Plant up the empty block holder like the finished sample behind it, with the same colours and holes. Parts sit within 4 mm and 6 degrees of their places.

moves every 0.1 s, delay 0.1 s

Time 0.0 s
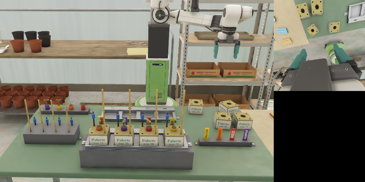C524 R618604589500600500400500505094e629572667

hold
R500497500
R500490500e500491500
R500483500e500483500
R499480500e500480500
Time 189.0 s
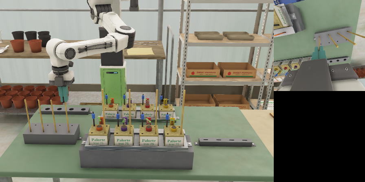C524 R420626511501600500400501503005e485570562

R524467510e523484509
R538476515e534491517
R546483519e541495524
R551488520e541495527
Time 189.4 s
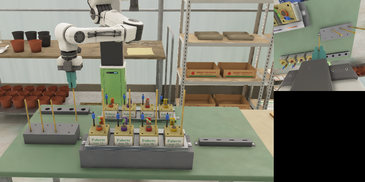C524 R433613516500600499400500503005e495563565

R551490520e540497530
R551492521e538504533
R551494521
R551495521
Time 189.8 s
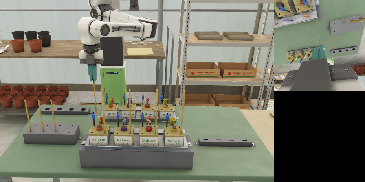C524 R454609524500600499400500503005e512562578

R551496520
R551497520
R552498521
R551499521
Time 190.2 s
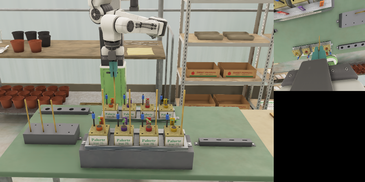C524 R477608533500600500400500503005e526564594

R551500520
R551501520
R552501521
R552502521
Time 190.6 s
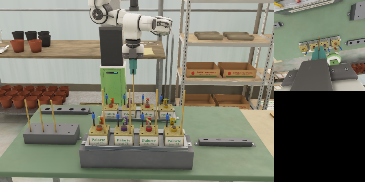C524 R499608541500600500400500503005e535566611

R551503520e512492538
R551504520e510490536
R551505521e507496533
R551508521e504503529
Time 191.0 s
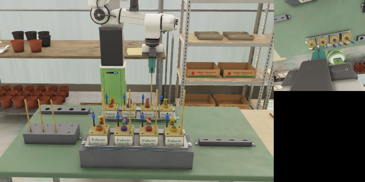C524 R521610550500600500400500503005e540564627

R549510519500500500500e503502527
R545513517
R537515515
R524518510
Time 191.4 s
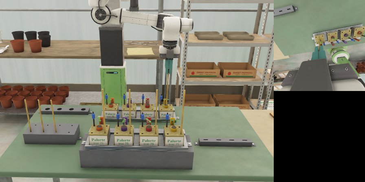C524 R541615558500600500400500503005e541565639

R512517505
R504512502
R501505501
hold
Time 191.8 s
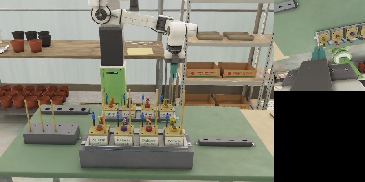C524 R546621560500600500400500503005e541569642

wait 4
R500500500
R500502501
R499504503
R499504504
